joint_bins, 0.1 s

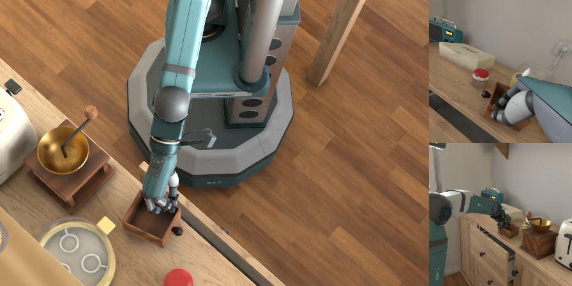R joints -76 4 104 22 33, 169 568 898, -25 35 -90, 63 76 12, 0, tips 14 37 124, 21 50 125, 4 53 124. Torso joints 322. Camera 202 972 2379, -9 -34 -93, -100 6 7

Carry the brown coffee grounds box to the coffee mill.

133 125 130 128 132 0 128 128 128 128 128 128 128 128 128 128
